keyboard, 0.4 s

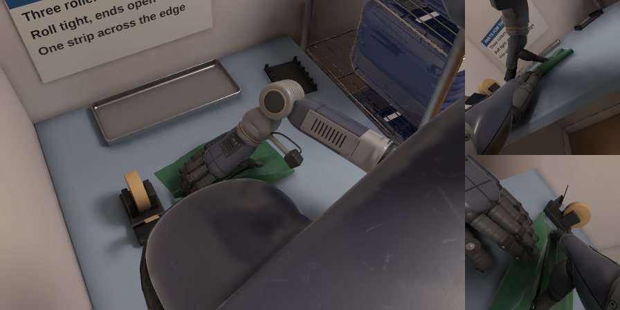R -43 796 564, -9 98 15, -89 -1 -46, 96, tips 15 -37 106, 21 130 107, 4 131 108, -13 130 104, -31 124 85. L 31 834 457, -24 90 38, 47 45 -76, 30, tips 55 -104 74, 26 -144 96, 4 -153 101, -18 -145 98, -40 -123 85. Base. Camera 1643, -3 78 62, 100 3 0

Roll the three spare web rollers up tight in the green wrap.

L> a11 w18
